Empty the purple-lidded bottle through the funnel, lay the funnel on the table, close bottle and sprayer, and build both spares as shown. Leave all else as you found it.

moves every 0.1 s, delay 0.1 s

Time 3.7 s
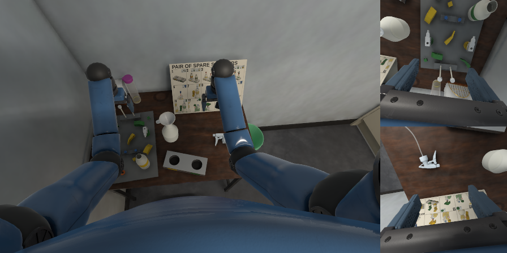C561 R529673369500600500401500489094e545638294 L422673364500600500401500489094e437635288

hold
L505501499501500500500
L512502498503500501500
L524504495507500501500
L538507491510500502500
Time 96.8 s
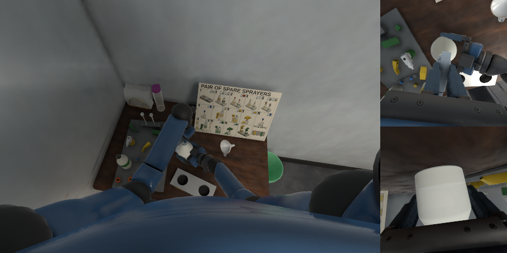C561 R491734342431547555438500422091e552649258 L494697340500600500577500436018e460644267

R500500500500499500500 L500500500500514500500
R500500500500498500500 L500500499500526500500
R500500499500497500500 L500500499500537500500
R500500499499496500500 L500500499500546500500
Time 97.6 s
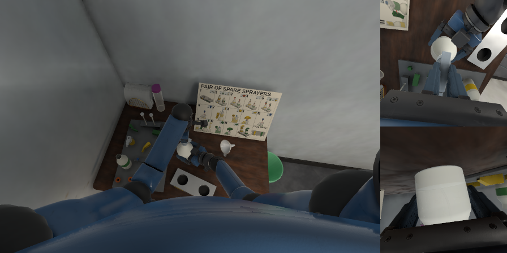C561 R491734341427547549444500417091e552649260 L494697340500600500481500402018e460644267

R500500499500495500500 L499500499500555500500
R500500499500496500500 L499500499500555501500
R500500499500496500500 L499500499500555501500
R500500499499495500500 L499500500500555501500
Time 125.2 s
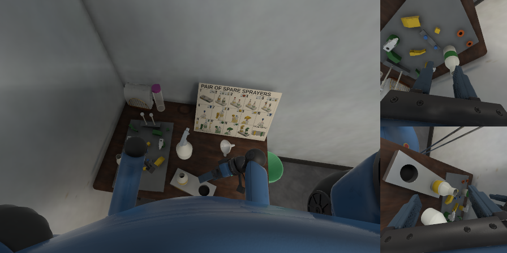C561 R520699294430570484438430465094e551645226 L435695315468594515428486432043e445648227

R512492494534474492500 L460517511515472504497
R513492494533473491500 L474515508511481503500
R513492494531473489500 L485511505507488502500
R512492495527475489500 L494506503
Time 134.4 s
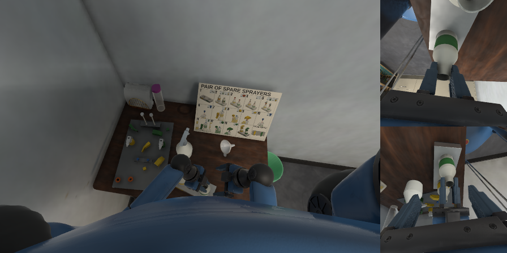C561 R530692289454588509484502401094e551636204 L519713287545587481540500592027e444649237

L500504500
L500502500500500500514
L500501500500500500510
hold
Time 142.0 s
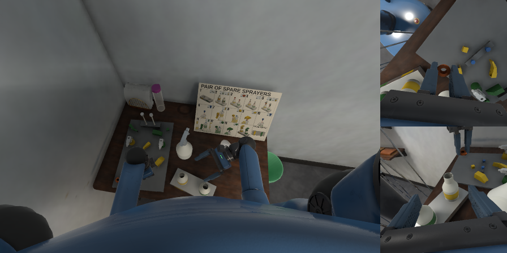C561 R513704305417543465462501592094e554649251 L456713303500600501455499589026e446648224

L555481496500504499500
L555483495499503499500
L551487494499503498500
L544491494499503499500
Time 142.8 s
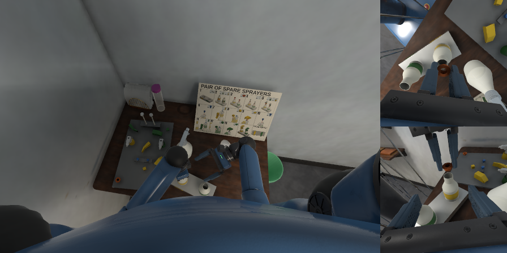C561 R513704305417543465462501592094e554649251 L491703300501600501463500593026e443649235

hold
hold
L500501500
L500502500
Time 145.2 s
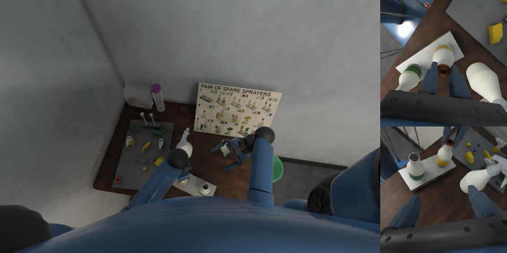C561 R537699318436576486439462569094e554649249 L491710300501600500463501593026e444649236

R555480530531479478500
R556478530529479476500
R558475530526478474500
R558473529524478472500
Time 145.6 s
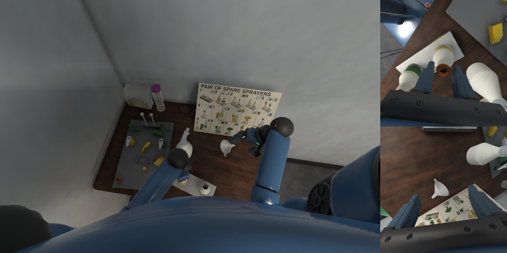C561 R561690331466593510411464527094e554649251 L491710300501600500463501593038e444649236

R553474526520480474500
R545477522515484478500
R532483516510489483500 L500496500
R521489510506493489500 L499492500
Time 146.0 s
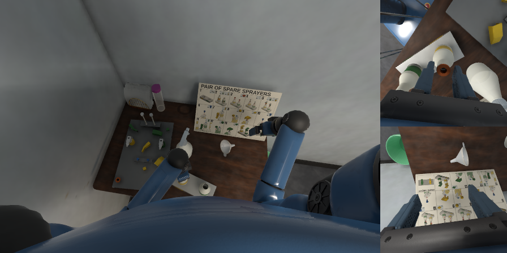C561 R582680341493595531400495495094e555649254 L491710300501600499463501593038e444649236

R510495505503496495500 L494489500500499501500
R503498502501499498500 L486488501499498503504
L472492503498497505500
R499500500 L459498505497496506500
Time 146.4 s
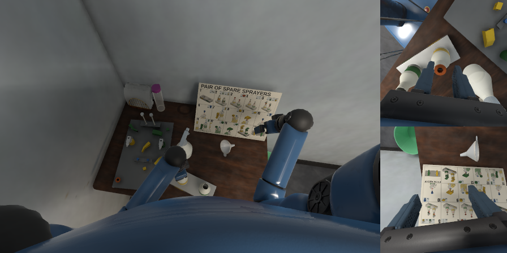C561 R586678343499594534401502490094e556649255 L487705300498600499461501592038e443649235

L447506506497496506500
L439513507497496506500
L435517506497496506500
L434517505497496506500
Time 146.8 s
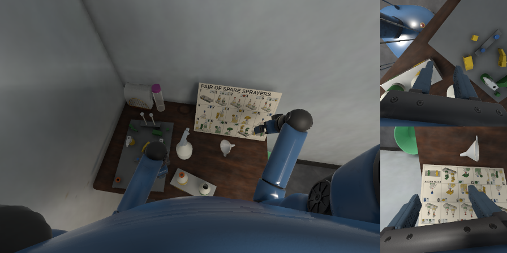C561 R586678343499594534401502490094e556649255 L463709303490599493455502589042e444649231

L434517504498496506500
L434518503499496505500
L435520501499495505500
L438521500499494505500
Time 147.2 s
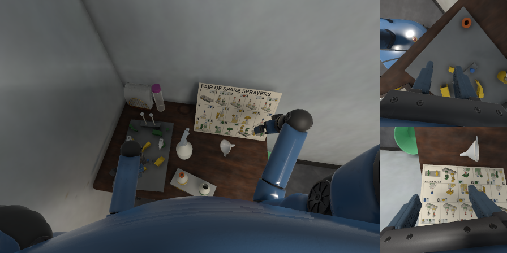C561 R586678343499594534401502490094e556649255 L434717304485598489449502586042e447649231

L446521498499494505500
L456521496499494504500
L470518496499495503500
L483513497500497503500
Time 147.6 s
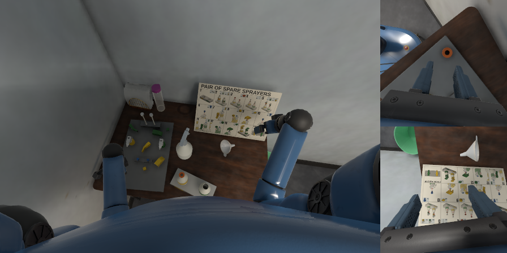C561 R586678343499594534401502490094e556649255 L413726303481597485441501581042e448649237

L492506498500499502500
hold
L500500500
hold
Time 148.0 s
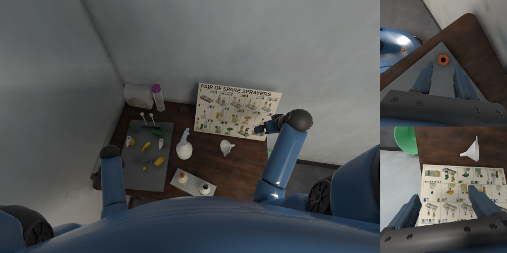C561 R586678343499594534401502490094e556649255 L410728302480597484440500580042e448649239

hold
L500502499
L499506499
L498511498
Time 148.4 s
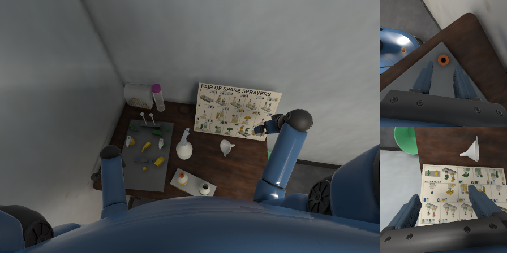C561 R586678343499594534401502490094e556649255 L410729302480597484440500580042e448649239

L497514497500499501500
L496516497
L496517497
L497514497
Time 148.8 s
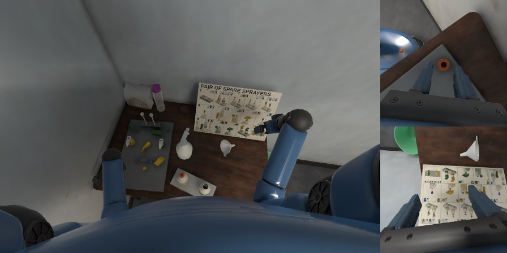C561 R586678343499594534401502490094e556649255 L408736301479596484439500579042e447649240

L498510498
L499506499
L499504499
hold
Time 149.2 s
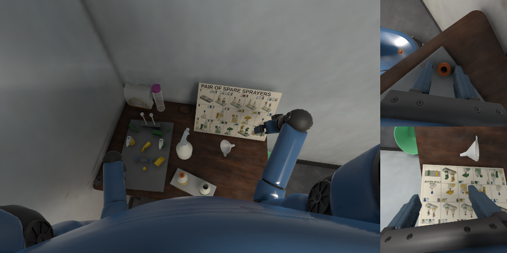C561 R586678343499594534401502490094e556649255 L408740300479596484439500579042e447649242

hold
L500500500500500500480
L500500500
hold
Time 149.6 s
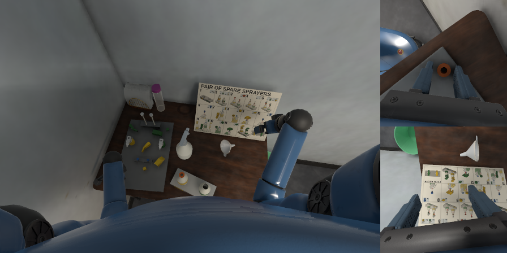C561 R586678343499594534401502490094e556649255 L407740300479596484439500579042e446649242

hold
hold
hold
L500499500500500500494
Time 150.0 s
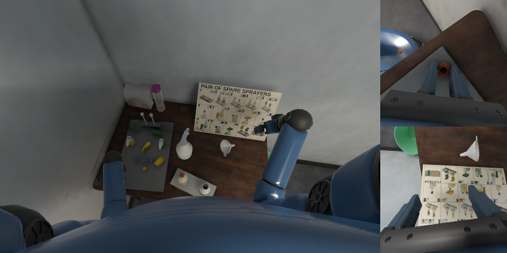C561 R586678343499594534401502490094e556649255 L407740300479596484439500579026e446649242

hold
L500500500
hold
hold
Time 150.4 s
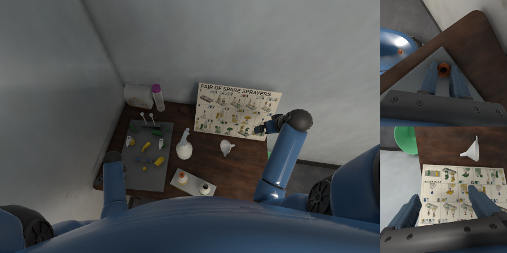C561 R586678343499594534401502490094e556649255 L407740300479596484439500579026e446649242

L500496500
L501492500500499500500
L505487502500494500500
L511482505500488500500
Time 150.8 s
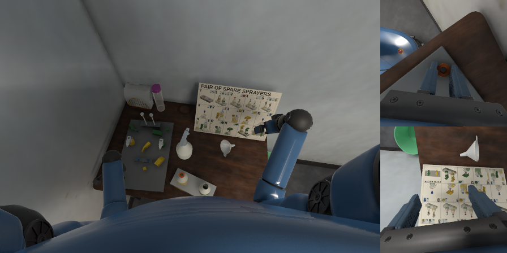C561 R586678343499594534401502490094e556649255 L408738300479596484438500578026e447649241

L522479511500480500500
L534478517500473500500
L547478522500469499500
L557478524500468499500
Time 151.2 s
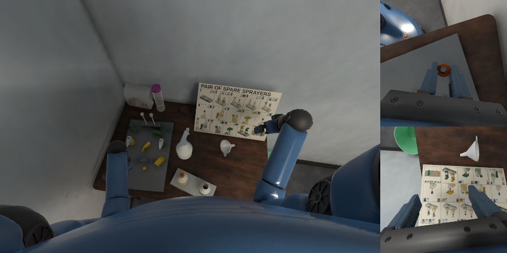C561 R586678343499594534401502490094e556649255 L422727307486597478413499548026e446649245

L563478521500469499500
L565478516500470499500
L566477511500471498500
L567476505500471498500
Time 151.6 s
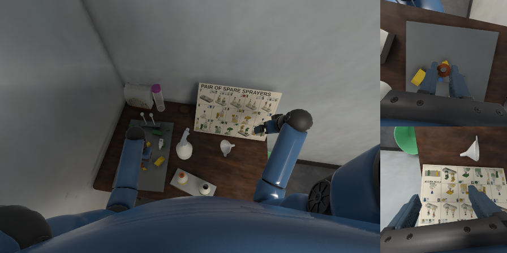C561 R586678343499594534401502490094e556649255 L450718315497597475400499505026e448648251

L566476499499471499500
L566476494499470499500
L566476487500468498500
L564477481500468499500
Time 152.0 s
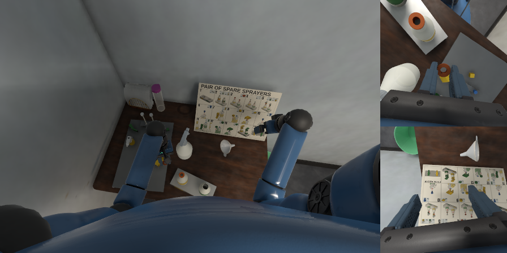C561 R586678343499594534401502490094e556649255 L475708314507597476406499466026e450648251

L561479475500467499500
L558482469500465498500
L554487465500463498500
L548493463499463499500
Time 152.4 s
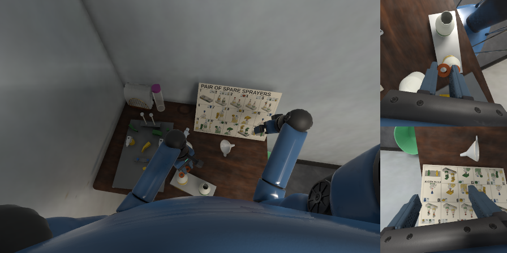C561 R586678343499594534401502490094e556649255 L504699300520597485440499420026e449649243

L538501466499466499500
L529508473500470498500
L518511482500478498500
L509510489500486499500
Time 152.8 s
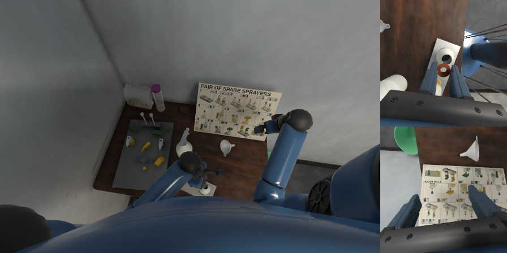C561 R586678343499594534401502490094e556649255 L517701289525597494477500403026e445649238

L504506496500493500500
L501502499
hold
hold
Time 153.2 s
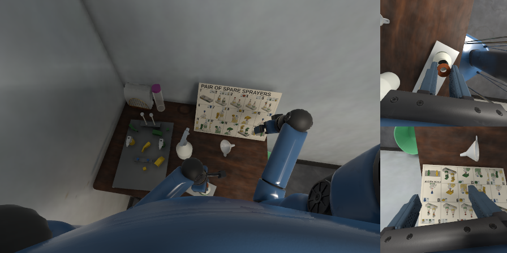C561 R586678343499594534401502490094e556649255 L518703288526597496485500401026e444649237

L500501500
L501502500
L501504500
L501505500500499499500
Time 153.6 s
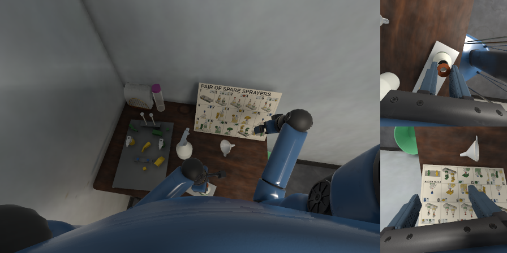C561 R586678343499594534401502490094e556649255 L518704288525597496485500401026e444649237

L502507500
L501508500
L501508500
L500507500
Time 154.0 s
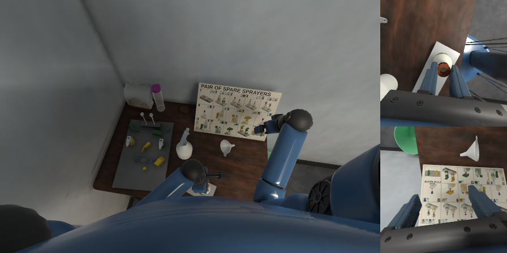C561 R586678343499594534401502490094e556649255 L519707288526596496486500401026e444649237

L500505500
L500503500
hold
hold
